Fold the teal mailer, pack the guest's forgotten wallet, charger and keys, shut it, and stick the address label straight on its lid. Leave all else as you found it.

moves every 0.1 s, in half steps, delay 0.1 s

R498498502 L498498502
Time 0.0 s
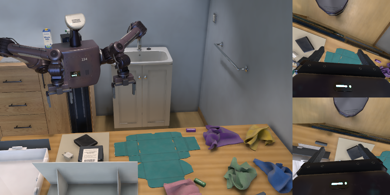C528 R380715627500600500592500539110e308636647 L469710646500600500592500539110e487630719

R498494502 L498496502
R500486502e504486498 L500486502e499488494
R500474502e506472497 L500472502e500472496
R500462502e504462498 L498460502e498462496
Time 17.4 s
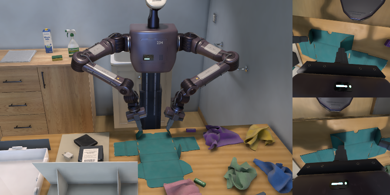C528 R493750619522597487597480516000e411652639 L534749620467594494593534513000e620655652

R456480521469506529500 L533488396497500476500
R471492515482504518500 L533500390497500476500
L533500392497498476500e428486451
L531498398497498476500e421484452
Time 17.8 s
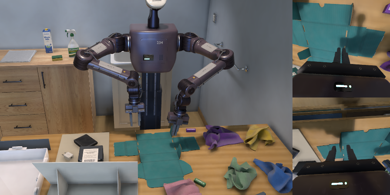C528 R486746622504595469599500514034e416648635 L542746597485598492598516513012e610648644

R498498504 L528496405496498478500e421488460
L524498423496500482500
L518500446497500486500
L509498473
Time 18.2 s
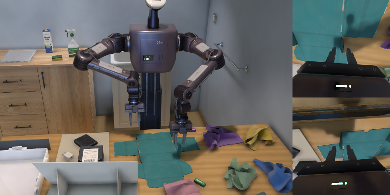C528 R486746622504595469599500514034e416648635 L547746577499600490599502514034e594646635

L505498493
hold
hold
hold
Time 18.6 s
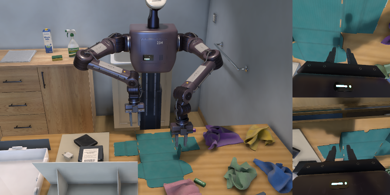C528 R486746622504595469599500514034e416648635 L548746575501599490599500514034e591646634

hold
L498498504
L499498506
hold
hold
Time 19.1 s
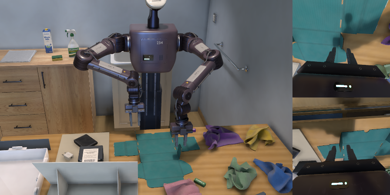C528 R486746622504595469599500514034e416648635 L548746575501599489599500514034e591646634

hold
R502520496486500497500e494524505 L498518500508500501500
R503538492473500495497e486552516 L494538499514500501497
R502540496474500497500e482560518 L492540501514500501500
R500530498477500496500e480548524 L494530503510500501500
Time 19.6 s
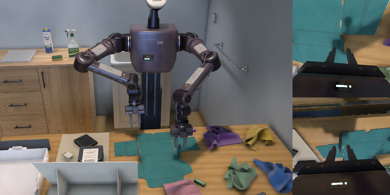C528 R487750621506591460599500514034e415654636 L548751575501600495599500514034e586649633

R500514502486500497500e486526518 L498514504
Re495506507 L502502504500500500497
R504498504500500500497
L502500504500500502497
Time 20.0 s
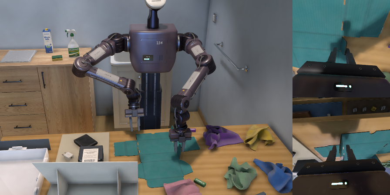C528 R486754620507586450599500514031e412660640 L547755575500600500599500514028e582652632

R502500502500500500497
L502498502500500500497
R500498504500500500497
L500498502500500500497
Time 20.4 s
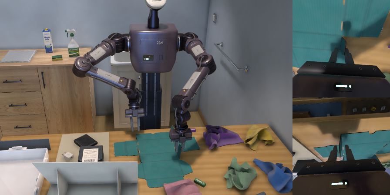C528 R487755620507586450599500514025e412660639 L547755575500600500599500514022e582652632

R500498502500500500497 L500498504
L500498504500500500497
R500498502500500500497
L500498502498500500497
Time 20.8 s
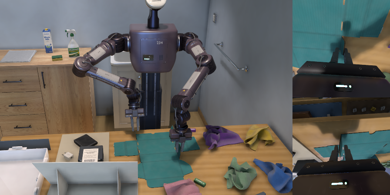C528 R487755620507587450599500514019e412660640 L547755575500600500599500514016e582652632

R502498502500500500497
L502498504500500500497
R502500502500500500497
R500500502 L500498504500500500497
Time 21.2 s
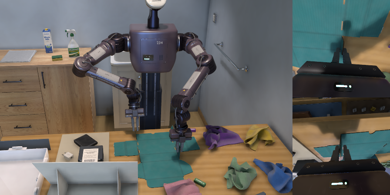C528 R487754620507587450599500514013e412660640 L547755575500600500599500514010e582652632

R500498502500500500497
L500498502500500500497
R500498502500500500497
hold
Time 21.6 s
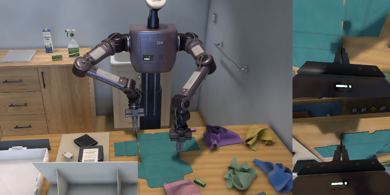C528 R487754620507587451599500514004e412660640 L547755575500600500599500514002e582652632

hold
R500498504500500502500 L504498504498500498500
R500498500506500503500 L505498506492500497507
R500496498517500504507 L503494510483500496500
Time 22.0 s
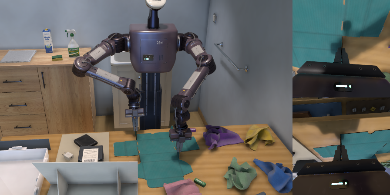C528 R487754620508587451599500514002e412660640 L547755575500600500599500514002e582652632

R500492504525500505500 L502492522473502495500
R499490510533500505500 L502490534467502495500
R499490508537500506500 L500490536463500496500
R498490498537502506500 L497490530461502494507
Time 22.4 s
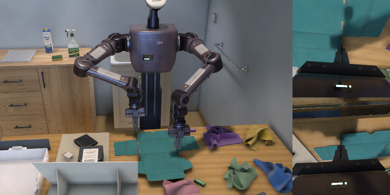C528 R487753620505594467599500515002e414659638 L546753579503598482599500514002e594650635

R501490490537502506507 L497490526463502494500e536512516
R502492484537502504500 L494490523463502496500e532532521
R506494481537502504500 L494492521463502496500e530540521
R508494481535502504500e549482473 L494494523463504496500e531546525
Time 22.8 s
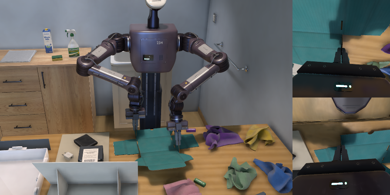C528 R486751619500600497599501515003e419657634 L546751584508588454599499515003e602652640

R508496481535502504500e559470470 L494496523463504496500e531546527
R506498479532502503500e567470471 L495496525463504496500e523536524
R506500479530502503500e568478475 L494498523467504495500e511514511
R506504477524502501500e564498481 L494500521474502497500
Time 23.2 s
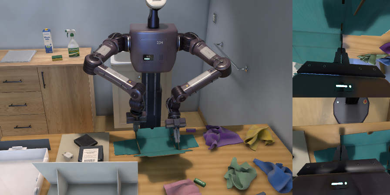C528 R487750616496597526599501515003e431651628 L546750588511571430599500515002e608662645

R505512471512502501500e553508488 L494504519486502497500
R506524463498502498500 L492510519e495500494
R508536459484500498507 L492514519e504510504
R506546461474500497500 L490518523e504510502
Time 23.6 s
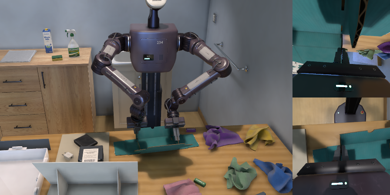C528 R488751610495592539599500514004e442651625 L546750591513560421599500516002e607661644

R505550467470502497500 L491522525506506501507e498508502
R503552474470502497500 L491524527e496504498
R500544484474500497500 L493526525
R501534492480502498500 L492528521
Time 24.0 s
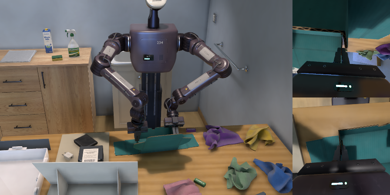C528 R489759603497598521599500515003e440653626 L545751594512559420599501516003e607662644

R500522498 L494530521
L494532519
R500508500496500500500 L496530515
R500506500 L497528510
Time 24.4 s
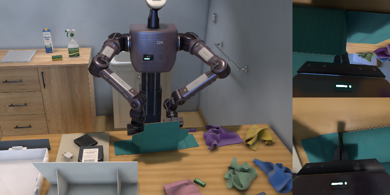C528 R489762602498599513599500514003e438655627 L544755598512560421599501515003e605663643

R500502502 L497522506
R500498502498500500515 L498516502
R500498500
hold
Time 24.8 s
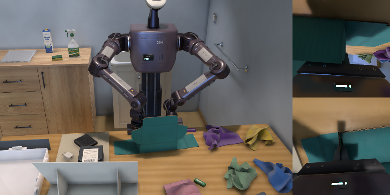C528 R489762602498599513599500514003e437655627 L544757600511560421599500515003e604663642

hold
R500494500
R500466500498500498500
R498434498496500496500
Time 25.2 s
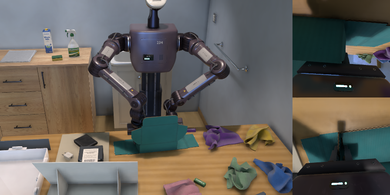C528 R489762602498599512599500514018e437654627 L544757600511560421599500514003e604663643

R483422496495500494500
R463426492495500494532e447452516
R438452484495500494500
R417480481496500496500
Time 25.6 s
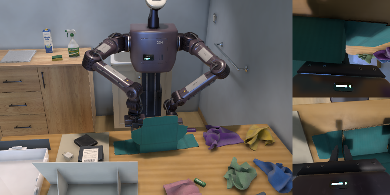C528 R485746600502600508599497514018e427645629 L544757600511561421599500514003e604663642

R409502479496500496500
R415518479495500494500
R438548484495500494500
R463570492494500497500e489530507
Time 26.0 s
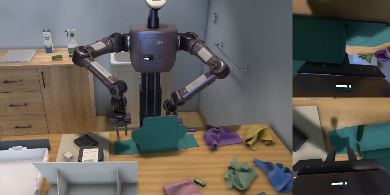C528 R467746596506600505599494514042e413644637 L544757600511561421599500514003e604663642

R484570498496500496500e502526500
R498556498496500496500
R502530500
R502508502
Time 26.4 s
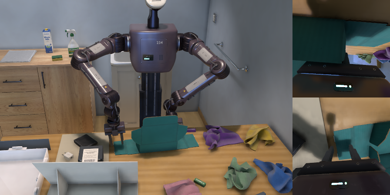C528 R462760594509600501599491514050e412650638 L544757600511561421599500515003e604663643

hold
hold
R502510496500496500500
R505518491500492500500
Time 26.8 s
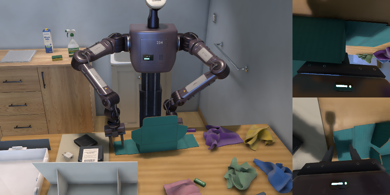C528 R462761594509600501599491515050e412651638 L544757600511561421599500515003e604663643

R514514497
R522502502
R518490502
R512480503
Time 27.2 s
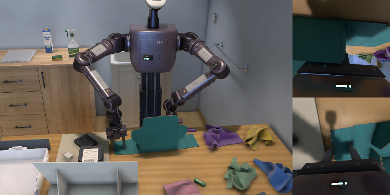C528 R464764593508600501598492517051e415652636 L544757600511561421599500514003e604663643

R516460502503498486500
R524446503505500471500
R537440506506500463500
R543448508506498463500
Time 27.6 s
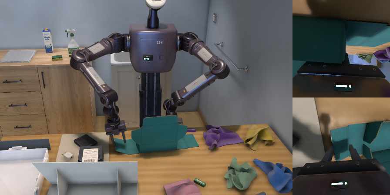C528 R466755594520598504596479517051e410650639 L544757600512561421599500515003e604664643

R541480506506498463500
R533512505506500465500e491520511
R535538506505500471500
R543554511504498479500
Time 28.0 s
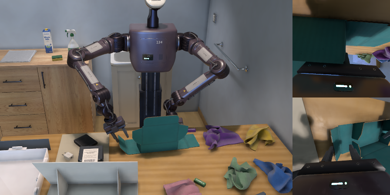C528 R470751594542590507589457515051e405650644 L545757600513561421599499516004e604664643

R554556514 L488514501502506502507
R562540514503496486500 L480514504502508504507
R559508510500496484507 L473514509505512506507
R557478508 L467512512505516508507
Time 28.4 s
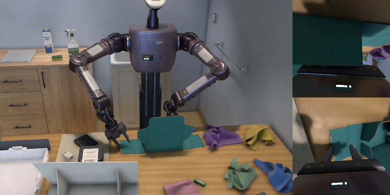C528 R472760595543590508589456514053e407655642 L548757598519559421598497522009e606667645

R561456510 L463512512507518509507
R566444511 L469510509507516507507
R580448514 L471508509505514506507
R572464514 L490508501502508502497
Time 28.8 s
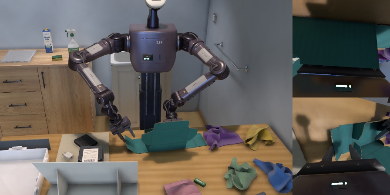C528 R481750596547588508586452516050e406653643 L544758600513561422599499516013e605665644

R566472515502500496500e518494484 L500506500502504502497
R545486509 L500504500
hold
hold
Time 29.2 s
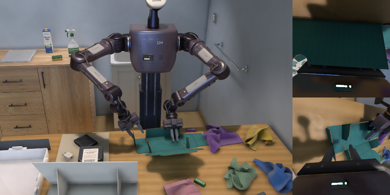C528 R492745598548587509586451515050e409652640 L544758600512562422599499514006e605664643

R500500504 L498504500498500500497
L498504500498500502497
hold
hold
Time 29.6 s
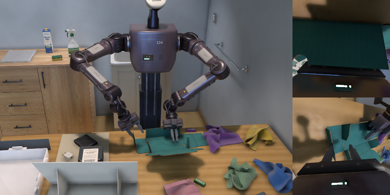C528 R492745598549587509585450515050e409652640 L544758600511562422599500514007e604664643

R502498502 L502500502500500500500
L502498502500500500497
L500500500
hold
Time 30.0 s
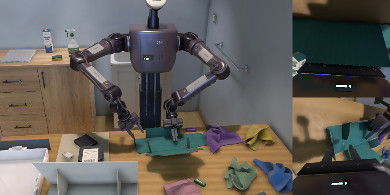C528 R492745598549587509585450515050e409652640 L544758600512562423599499514002e605665644

R500500502
R498494502 L500496502504498504532
R496480502 L499478508515494512500
R499470508501500506500 L505458512526494521500e572532569
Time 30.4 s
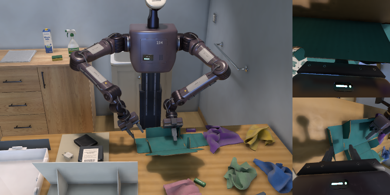C528 R491744598549587509585450515050e409652641 L544757601511565425599501516000e607665645

R505468526506496521500 L517442510531498529500e576510570
R512474539512494533484 L524440503537504530500e558480550
R521486544512494539500 L531456491546504517500e519464504
R523498544512494539500 L536472476553504502500e484464467
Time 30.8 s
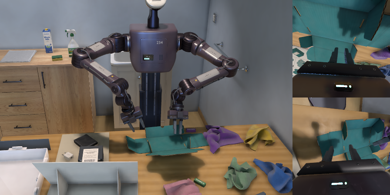C528 R493738604533593515592465515050e413647637 L548745602497583445597516518028e622667659

R523504544512494539500 L537480470558504496500e464460449
R525508544514494537500 L539486470560504496500e452460443
R524510540512496533500e603488467 L539496474558504496500e439460438
R519512532509496527500e594484478 L538506482552504497500e434464443
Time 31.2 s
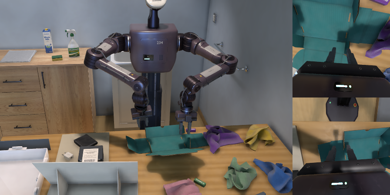C528 R498739613504596526598491517034e432643628 L557742595497599486598506520034e617659651

R510506517504496516500e559490490 L523502490530504497500e450478461
hold
hold
hold
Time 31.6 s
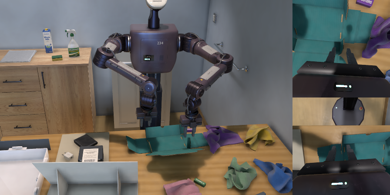C528 R501741616494596528598501519034e444641625 L561743593499600505598500518034e608654643

hold
hold
L500500500
R498502502
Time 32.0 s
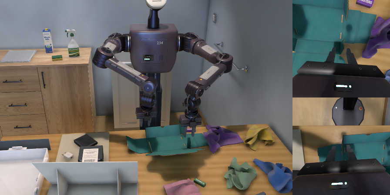C528 R500741616494596528598500519034e444641625 L561743593499600505598500518034e608654643

L498500502
hold
hold
hold
R502512500508502501500 L500520502502500500500e487502493
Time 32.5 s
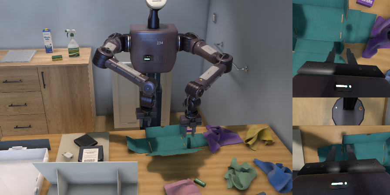C528 R500741616494596528598500519034e444641625 L561743593499600505598500518034e608654643

R506526497514502503496 L502540500502500502495e483502490
R508536497 L500546498502500502500e479504488
R506538501502500500495 L498542500e479504488
R500528504 L496530502e483504492
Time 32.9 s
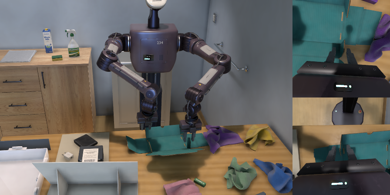C528 R502747615493594535598500518034e450645624 L561752592498600507598501518034e605654641

R498516504500500500495 L496514504
R498506504
hold
hold
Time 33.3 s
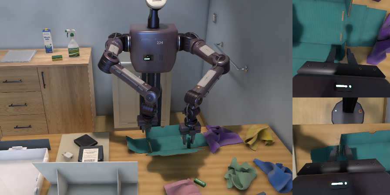C528 R502751615493593535598500518024e451648624 L561755592498600506598501519029e604655641

R500500502498500500495 L500500500500500500495
hold
R498498502500500498495 L498498504500500498495
hold
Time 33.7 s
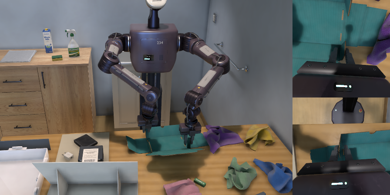C528 R502751615493594534598501518014e451648624 L561755592498600506598501519019e604655641

R498498502500500500496 L498498502500500500495
L498498502
R498500502500500500497 L498498502500500500495
hold
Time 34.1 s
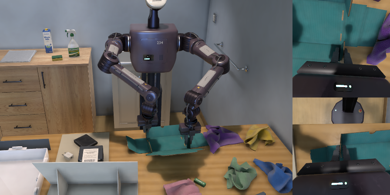C528 R502751615493594535598500518004e451648624 L561755592498600507598500519009e604655641

R498500502500500500497 L498498502498500500497
hold
R494498503 L500498502500500500497
R486498501 L490498499496502498500
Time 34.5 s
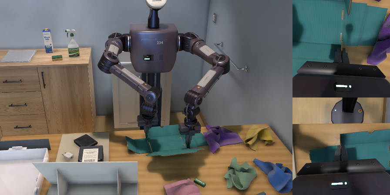C528 R502751615494594535598500518002e451648624 L560755592498600506598501518003e604655641

R474500497500502502500 L476498497490502497500
R459500494502504502505 L461498494483502496505
R449498491502504502500 L451498491479502494500
R449500489502504502500 L449498491475504495500
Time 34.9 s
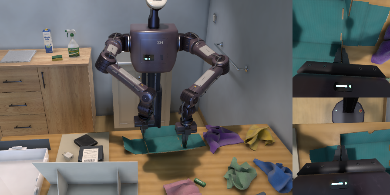C528 R497751613495593536599499517002e447647624 L554755591500600497599501517002e603655640

R455500491 L455500493473504495500
R467500495502502502500 L470500499475502495500e489502495
R481500496 L482500504475502495500e498498498
R492508485 L493502507469502495500
